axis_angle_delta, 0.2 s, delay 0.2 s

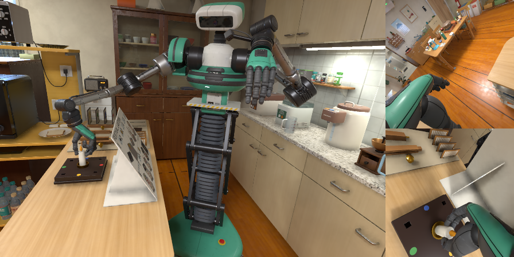R 444 -509 938, 26 -16 -95, -74 61 -30, 22, tips 15 28 124, 24 65 125, 6 66 125, -10 40 64, -21 40 58. L 535 167 1268, 0 0 -100, -100 0 0, 96, tips 15 12 123, 21 -106 124, 4 -106 125, -13 -107 122, -28 -104 102. Base. Camera 1182 142 1367, -93 -20 -32, -23 97 6

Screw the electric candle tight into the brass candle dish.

right position: 0.0 0.0 0.1; rotation: -0.02 0.01 -1.00 29.2; gripper: 0.7; thumb: 0.1 0.8 -0.2; index: -0.1 -0.6 -0.1; middle: 0.0 -0.5 -0.1; ring: 0.0 0.0 -0.4; little: 0.0 0.0 -0.3
left position: 0.0 0.0 0.0
base: 0.0 0.0 0.0
